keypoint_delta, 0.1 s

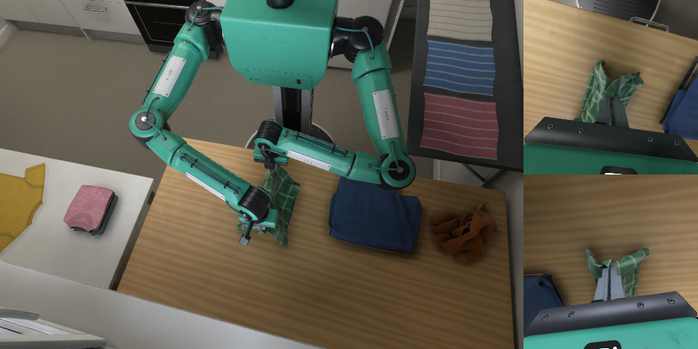R -98 1041 318, 1 100 0, -98 1 20, 2. L -57 1040 525, 1 100 -1, 98 -1 -20, 5. Base. Camera 1984, -9 90 43, 100 9 0

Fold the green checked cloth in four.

R496468501496501501505501500 L498468500505500500497500502 B500500500
